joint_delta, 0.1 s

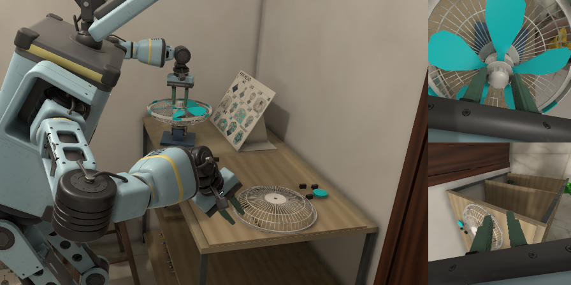R joints 83 75 -72 130 55 -56 127, 477 -291 174, 56 22 -80, -72 -33 -60, 23. L joints 59 89 -39 86 90 -87 -107, 389 634 182, 0 -1 -100, -97 23 0, 41. Torso joints 438. Base. Camera 262 -1235 754, 14 92 -37, 99 -13 7

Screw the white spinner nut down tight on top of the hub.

L494500507500500502790500 B500500500
